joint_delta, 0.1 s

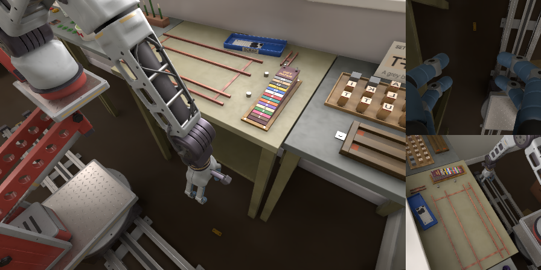R joints 85 61 95 0 24 88, 347 -577 627, 0 0 -100, -99 -11 0, 64, tips 19 -40 147, 18 40 147, -18 40 147, -18 -40 147. Torso joints 354. Base. Camera 176 -784 1225, 43 44 -78, 61 -79 -11

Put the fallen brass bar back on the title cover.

R500576460500461500501t500500500i500500500m500500500r500499500
